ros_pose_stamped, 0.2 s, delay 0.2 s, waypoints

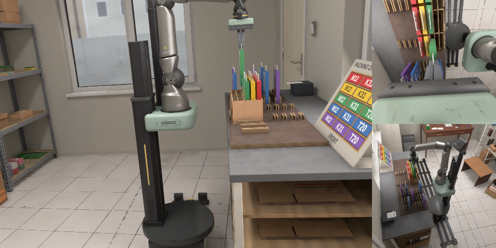R 386 -59 1192, 0 0 -100, -100 -2 0, 1. Base. Camera 317 -1680 1251, -13 96 -25, 99 12 -7
pose: {position: {x: 0.3864, y: -0.0588, z: 1.1924}, orientation: {x: -0.712, y: 0.702, z: 0.002, w: 0.001}}
gripper: {position: 0.0008}
base: {forward: 0.0000, left: 0.0000, turn_left: 0.000}

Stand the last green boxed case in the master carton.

pose: {position: {x: 0.3900, y: -0.0730, z: 1.1781}, orientation: {x: -0.709, y: 0.705, z: 0.000, w: -0.001}}
gripper: {position: 0.0000}
base: {forward: 0.0000, left: -0.0006, turn_left: 0.000}
